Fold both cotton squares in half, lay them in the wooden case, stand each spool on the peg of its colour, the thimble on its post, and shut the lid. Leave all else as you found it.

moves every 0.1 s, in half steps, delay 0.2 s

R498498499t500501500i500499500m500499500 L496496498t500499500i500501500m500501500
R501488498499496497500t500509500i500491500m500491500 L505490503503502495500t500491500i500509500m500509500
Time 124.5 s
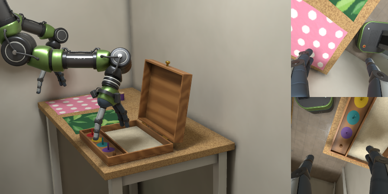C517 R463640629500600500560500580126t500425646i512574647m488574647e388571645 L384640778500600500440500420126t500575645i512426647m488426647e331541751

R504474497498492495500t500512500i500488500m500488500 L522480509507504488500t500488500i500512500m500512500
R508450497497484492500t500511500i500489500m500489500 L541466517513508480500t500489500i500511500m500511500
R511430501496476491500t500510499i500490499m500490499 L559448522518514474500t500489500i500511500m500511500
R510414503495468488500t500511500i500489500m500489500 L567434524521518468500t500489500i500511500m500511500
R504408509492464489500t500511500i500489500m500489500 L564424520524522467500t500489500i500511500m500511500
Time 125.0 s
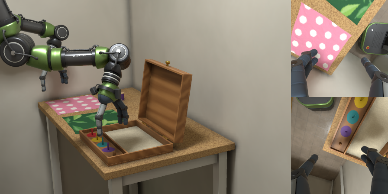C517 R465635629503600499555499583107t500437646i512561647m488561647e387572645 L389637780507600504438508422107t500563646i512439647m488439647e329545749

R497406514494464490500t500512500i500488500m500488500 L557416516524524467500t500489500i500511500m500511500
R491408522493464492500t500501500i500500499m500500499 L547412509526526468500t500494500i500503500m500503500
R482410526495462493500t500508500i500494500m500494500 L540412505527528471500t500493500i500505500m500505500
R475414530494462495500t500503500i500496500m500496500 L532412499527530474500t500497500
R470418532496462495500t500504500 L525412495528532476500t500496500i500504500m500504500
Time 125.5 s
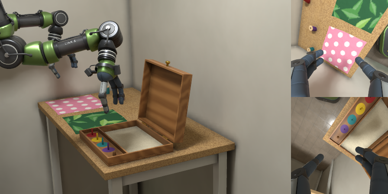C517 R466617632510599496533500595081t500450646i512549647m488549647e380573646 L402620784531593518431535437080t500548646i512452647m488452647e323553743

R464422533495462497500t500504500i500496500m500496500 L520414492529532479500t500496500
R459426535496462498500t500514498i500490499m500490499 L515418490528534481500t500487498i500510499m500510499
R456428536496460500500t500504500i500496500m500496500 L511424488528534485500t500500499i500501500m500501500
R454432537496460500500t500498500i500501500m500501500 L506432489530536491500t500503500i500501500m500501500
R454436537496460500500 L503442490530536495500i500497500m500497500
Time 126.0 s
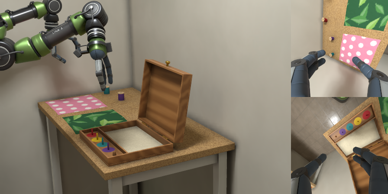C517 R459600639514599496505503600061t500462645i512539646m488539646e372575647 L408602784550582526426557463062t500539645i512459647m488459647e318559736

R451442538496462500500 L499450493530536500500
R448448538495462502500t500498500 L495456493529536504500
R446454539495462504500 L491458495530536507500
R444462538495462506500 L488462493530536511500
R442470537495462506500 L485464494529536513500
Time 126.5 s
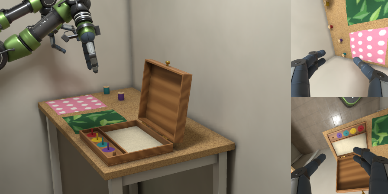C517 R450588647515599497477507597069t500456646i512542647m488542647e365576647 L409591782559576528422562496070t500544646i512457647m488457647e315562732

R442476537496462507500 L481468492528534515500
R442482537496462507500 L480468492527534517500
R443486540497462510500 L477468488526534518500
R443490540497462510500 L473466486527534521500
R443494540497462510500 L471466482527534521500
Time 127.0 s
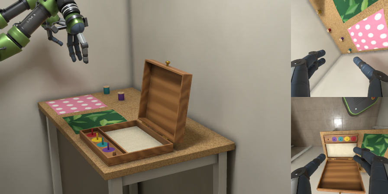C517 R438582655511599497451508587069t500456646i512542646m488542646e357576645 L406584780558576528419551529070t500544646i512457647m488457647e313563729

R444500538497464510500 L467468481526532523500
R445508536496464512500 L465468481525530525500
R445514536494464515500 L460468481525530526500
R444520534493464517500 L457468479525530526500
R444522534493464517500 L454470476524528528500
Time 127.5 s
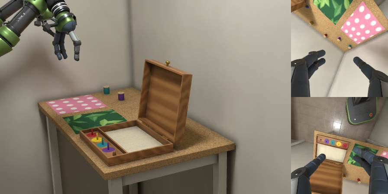C517 R426582663505600496429506570069t500456646i512542646m488542646e350576641 L400577777552580530423530556070t500544646i512457647m488457647e311565726

R443524531494466515500 L452472470523528530500
R441522530494466515500 L450474462522530532500
R439522529494466515500 L449476455518532530500
R440520527494464515500 L448476448516534531500
R440520527495464513500 L448480439512536529500
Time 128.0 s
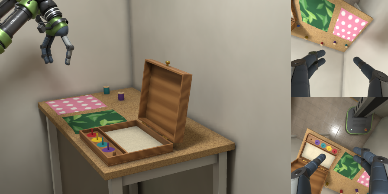C517 R415587670495599490413500549069t500456646i512542646m488542646e346575635 L391572771541585533433503575070t500544646i512457647m488457647e308567721

R443518527495464513500 L446484431510538528500
R445516528496462512500 L443488423508538527500
R446512526494462511500 L443490418508540524500
R448512527495462509500 L443492416506540523500
R450510526496462507500 L444496414502542522500
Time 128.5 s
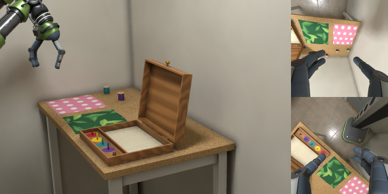C517 R403591675489598484403493524069t500456646i512542646m488542646e344573628 L380568757532590531457485589070t500544646i512457647m488457647e301571716

R452510527496462507500 L444500414500542521500
R455508526499462506500 L444504412500544518500
R455508526499464506500 L446506413498544517500
R459506522500468504500 L451506422497540514500
R467504519501474503500 L459506436496534512500
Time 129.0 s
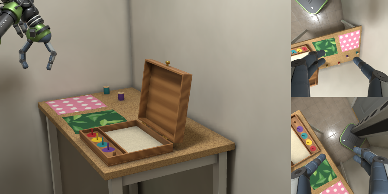C517 R393593681490597478401489497069t500456646i512542646m488542646e347573622 L369568739527594523489479597070t500544646i512457647m488457647e290574711

R477502513502482501500 L470504457496524507500
hold
L493500492
R497500501
hold
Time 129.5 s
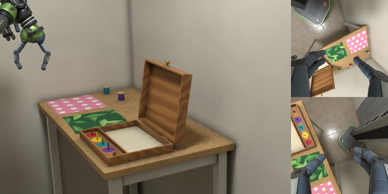C517 R388594684492597476402487482069t500456646i512542646m488542646e349572619 L362569728524596517509481598070t500544646i512457647m488457647e282575710

hold
hold
hold
R496498498 L496498498
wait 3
B501500499
B507501491
B517503477
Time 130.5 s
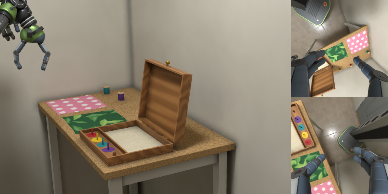C517 R388594684492597476402487482069t500456646i512542646m488542646e349572619 L362569728524596516509481598070t500544646i512457647m488457647e282575710

B529504460
B539505446
B547505436
B552505430
B554505426
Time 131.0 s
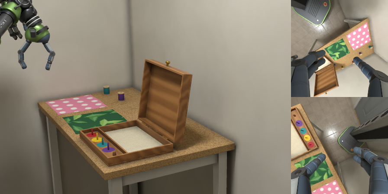C517 R394594683490597478401488492069t500456646i512542646m488542646e350572624 L373568730526595514519481596070t500544646i512457647m488457647e293575721

B553505427
B549505432
R496498495500500500500 B543504440
B534504451
L493498496 B524503466
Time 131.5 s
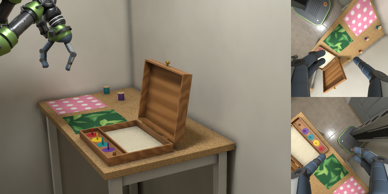C517 R413594683484597481402487518069t500456646i512542646m488542646e354572635 L405569733528596506543481588070t500544646i512457647m488457647e323575744

B513502482
hold
hold
hold
hold
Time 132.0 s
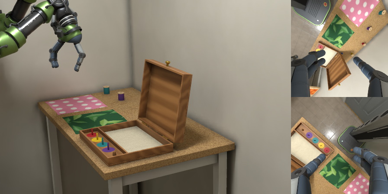C517 R421594680482597483405487528069t500456646i512542646m488542646e356572639 L418569731529596503553481583070t500544646i512457647m488457647e338575751

hold
hold
hold
hold
hold
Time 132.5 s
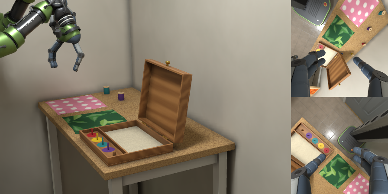C517 R420594680482597483405487528069t500456646i512542646m488542646e356572639 L417569731529596504552481583070t500544646i512457647m488457647e337575750

hold
R497504501 L496504500
R499514502e500516500 L499516502e500516500
R499532502e500534500 L499532502e500532500
R498548499e498548499 L499548502e500548500
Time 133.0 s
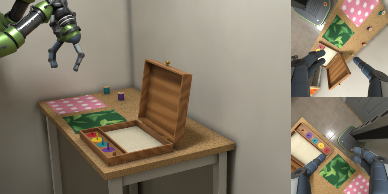C517 R420594680482597483405487528069t500456646i512542646m488542646e357572639 L417569730529596504552481583070t500544646i512457647m488457647e337575750

R498562499e496552495 L498560499e495554504
R498562499e497552496 L498560499e495554504
R497560501e497552496 L498560499e496554503
R497554501e500552500 L497554501e499554502
R497550501e500554500 L497552501e500554500
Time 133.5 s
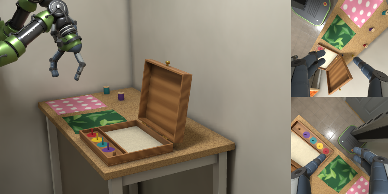C517 R420604680482597483405487528069t500456646i512542646m488542646e356580639 L417579731529596504552481583070t500544646i512457647m488457647e337584751

R498550499e500554500 L497550501e501554498
R498552499e500554500 L498552499e501554498
R498554499e500554500 L498552499e500554500
R497550501e502554501 L498550499e503554499
R497538501e504556505 L497538501e508552493
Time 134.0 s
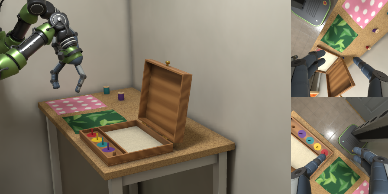C517 R420616680482597483405487528069t500456646i512542646m488542646e356592639 L417590731529596504552481583070t500544646i512457647m488457647e336595751

R497522501 L497522501
hold
hold
hold
R512500507500498500500 L508502506
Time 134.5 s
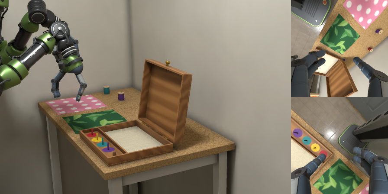C517 R420623680482597483405487528069t500456646i512542646m488542646e357601639 L417597731529596503552481583070t500544646i512457647m488457647e338604750

R530500516503494499500 L522502514499502502500
R560500532504490497500 L544502528500502504500
R584500542504486497500 L560506541499504506500
R604500552506482497500 L568514560500504509500
R611500560506480497500 L563522578500506509500
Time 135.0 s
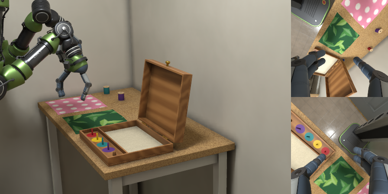C517 R426623683483597483404487525069t500456646i512542646m488542646e359602643 L421598733528596503553482583070t500544646i512457647m488457647e339604750

R606502574507478495500 L542534592500506509500
R594506588507476495500 L516542599500508509500
R565512604510474494500 L486550599500506509500
R534516617510474494500 L469554597501506507500
R496522624510474494500 L458556593501504507500
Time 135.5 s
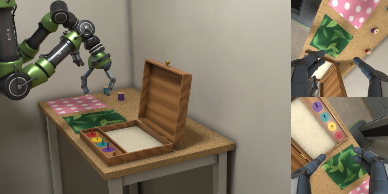C517 R448624698487598485401488509069t500456646i512542646m488542646e375605658 L431604750520598501558487580070t500544646i512457647m488457647e343603753

R470524626509476496500 L454556591501506507500
R452528622509478496500 L454556591501506507500
R444528620508480497500 L454556591503506508500
R440530618508480497500 L454556591503504508500
R440528618508480497500 L455556589502504510500
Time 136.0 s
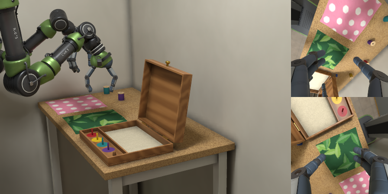C517 R446629723493599489401492491069t500456646i512542646m488542646e382604665 L423616770515599500562491578070t500544646i512457647m488457647e330605757

R440528618508480497500 L455556589500504509500
R439528617508480497500 L455556589501504507500
R439528617508480497500 L454556591501506507500
R439528617509480496500 L454556591501506507500
R440526618509480496500 L454554591501506507500
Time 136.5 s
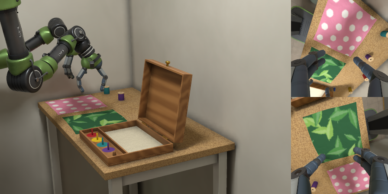C517 R434635748496600493403494476069t500456646i512542646m488542646e383603672 L414628789508600500565495576070t500544646i512457647m488457647e320605756

R441528616508480497500 L456554588501504507500
R443526613508480497500 L459552582503504508500
R448524604508482497500 L461546574503504508500
R456520583507484499500 L469536558
R468514560505490498500 L478526543501502503500
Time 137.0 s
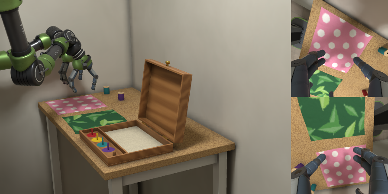C517 R421641773499600497407498462069t500456646i512542646m488542646e384601684 L404640808502600500568499573070t500544646i512457647m488457647e318604752

R481508533503494499500 L488514523
R491502513
hold
hold
hold
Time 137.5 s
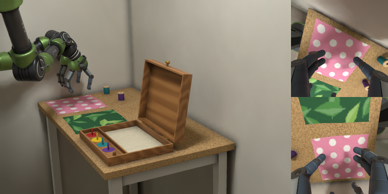C517 R416644784500600499410500456069t500456646i512542646m488542646e383598692 L401644815501600500569500572070t500544646i512457647m488457647e320604752

hold
hold
R502498496 L500498496
hold
hold
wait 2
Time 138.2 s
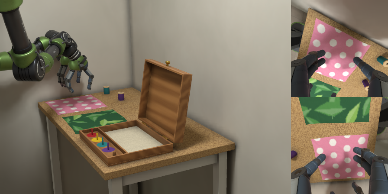C517 R416644783500600500410500456069t500456646i512542646m488542646e383598692 L401644815501600500569500572070t500544646i512457647m488457647e320604752

R497514496 L497512496
R496532495 L498530495501500503500
R495562493502500501500 L497560494
R495582493 L497580492
R495590493 L495588493
R496582495 L497580494
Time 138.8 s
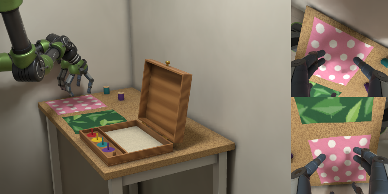C517 R416650783500600500410500456069t500456646i512542646m488542646e383599691 L401650815499600500569500572070t500544646i512457647m488457647e319604752

R496564498 L496562495
R498546499 L497544496
R499526497 L499524497
L499510497
hold
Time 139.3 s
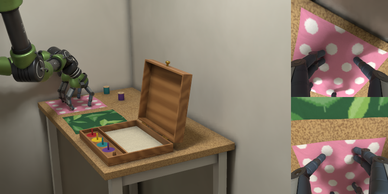C517 R415665783500600500410500456069t500456646i512542646m488542646e383599691 L400665814499600500569501572070t500544646i512457647m488457647e318604751

hold
hold
R498504499t500508500i500491500m500491500 Lt500492500i500509500m500509500
Rt500505500i500495500m500495500 L500502496t500495500i500505500m500505500
Li500505500m500505500
Rt500505500i500495500m500495500 Lt500495500i500505500m500505500
